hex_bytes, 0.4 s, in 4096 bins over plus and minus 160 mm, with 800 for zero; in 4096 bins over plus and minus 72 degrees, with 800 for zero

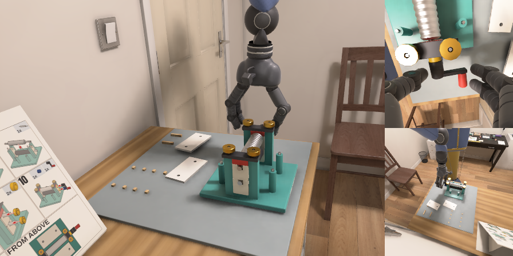R 141 320 766, -4 100 5, -81 -6 58, 76, tips 0 -49 176, 15 48 178, -15 50 178. Camera 429, -3 38 92, 100 8 0

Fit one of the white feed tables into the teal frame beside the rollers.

7DC75A7DE8018007F87FE800800800800800800800800800
